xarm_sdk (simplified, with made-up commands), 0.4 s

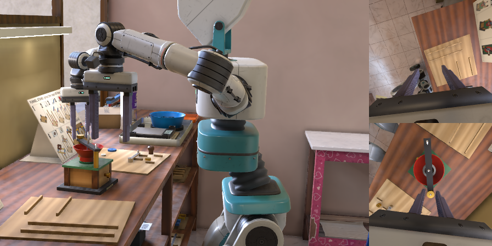R 545 -100 168, 0 0 -100, 94 33 0, 34. L 370 370 273, 0 0 -100, 97 -24 0, 75. Base. Camera 170 1712 573, 1 -98 -19, -100 -1 3
right.set_servo_cartesian([544.9, -100.3, 167.8, -179.8, 0.2, 109.3])
right.set_gripper_position(228)
left.set_servo_cartesian([370.1, 370.1, 273.4, -179.8, -0.1, 76.3])
left.set_gripper_position(496)
base.move(0.0, 0.0, 0.0)

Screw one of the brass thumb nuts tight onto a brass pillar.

right.set_servo_cartesian([545.4, -100.9, 167.9, -180.3, 0.0, 160.0])
left.set_servo_cartesian([370.0, 370.2, 273.2, -179.8, -0.1, 76.3])
base.move(-0.2, 0.0, 0.0)
